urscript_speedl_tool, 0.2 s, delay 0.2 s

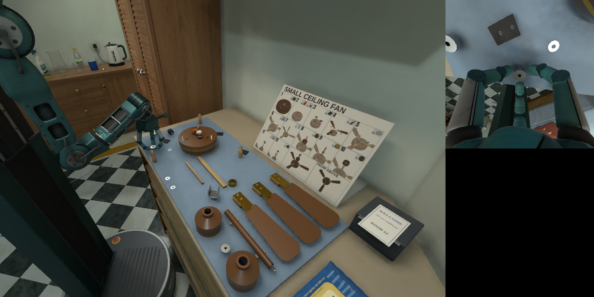R -328 535 786, 0 100 0, 23 0 -97, 31, tips 0 -24 152, 21 12 152, -21 12 152. Base. Camera 566, -1 58 81, 100 2 0

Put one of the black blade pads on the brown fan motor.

speedl(in_tool([0.000, -0.001, -0.030, 0.00, 0.00, 0.00]), a=5)
rq_move(201)
set_thumb([0.000, 0.000, 0.000])
set_index([0.000, 0.000, 0.000])
set_middle([0.000, 0.000, 0.000])
set_base([0.000, 0.000, 0.00])
